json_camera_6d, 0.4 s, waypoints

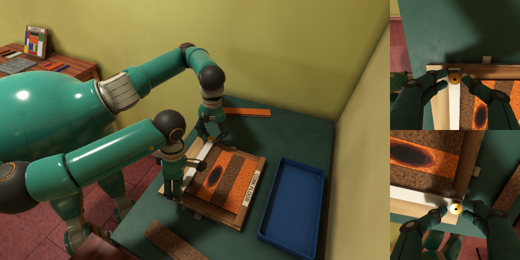R -50 165 630, 2 74 67, -19 66 -72, 27, tips 0 -23 145, 12 22 146, -12 21 146. L 58 26 776, 4 73 68, 86 32 -40, 27, tips 0 23 145, 12 -22 147, -12 -21 147. Base. Camera 585, -5 -74 -68
{"right": {"position": [-0.050, 0.165, 0.630], "rotation": [0.982, 0.110, -0.156, -0.189, 0.663, -0.724], "gripper": 0.027, "thumb": [0.000, -0.023, 0.145], "index": [0.012, 0.022, 0.146], "middle": [-0.012, 0.021, 0.146]}, "left": {"position": [0.058, 0.026, 0.776], "rotation": [0.511, -0.602, 0.613, 0.858, 0.321, -0.400], "gripper": 0.027, "thumb": [0.000, 0.023, 0.145], "index": [0.012, -0.022, 0.147], "middle": [-0.012, -0.021, 0.147]}, "base": [0.000, 0.000, 0.000]}

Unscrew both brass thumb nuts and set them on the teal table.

{"right": {"position": [-0.049, 0.167, 0.632], "rotation": [0.715, 0.458, -0.528, -0.699, 0.496, -0.515], "gripper": 0.018, "thumb": [0.000, -0.018, 0.145], "index": [0.012, 0.018, 0.146], "middle": [-0.012, 0.017, 0.146]}, "left": {"position": [0.058, 0.028, 0.778], "rotation": [0.900, -0.325, 0.292, 0.434, 0.599, -0.673], "gripper": 0.017, "thumb": [0.000, 0.018, 0.145], "index": [0.012, -0.017, 0.147], "middle": [-0.012, -0.016, 0.147]}, "base": [0.000, 0.000, 0.000]}
